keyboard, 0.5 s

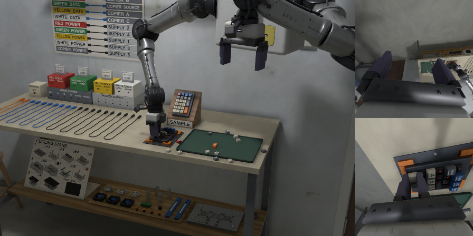R -92 754 1817, 0 100 0, 35 0 94, 18. L 175 263 1125, 0 100 0, -79 0 62, 94. Base. Camera 800, 0 35 94, 100 -1 0

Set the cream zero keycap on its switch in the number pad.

R> d1 f2 z15
